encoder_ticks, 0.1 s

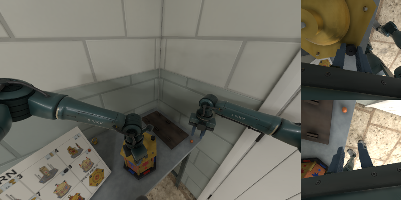R joints 69 53 -75 96 -102 89 70, 479 -283 162, 0 0 -100, -48 -88 0, 31. L joints 101 18 -116 110 -88 65 -152, 373 35 156, 0 0 -100, -88 -48 0, 23. Torso joints 488. Base. Camera 119 -6 618, 85 -6 -53, -7 -100 0
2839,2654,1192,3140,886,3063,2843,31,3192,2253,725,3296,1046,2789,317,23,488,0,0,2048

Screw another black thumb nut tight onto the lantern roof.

2839,2655,1192,3140,887,3064,2843,31,3190,2252,728,3295,1046,2795,392,38,488,0,0,2048
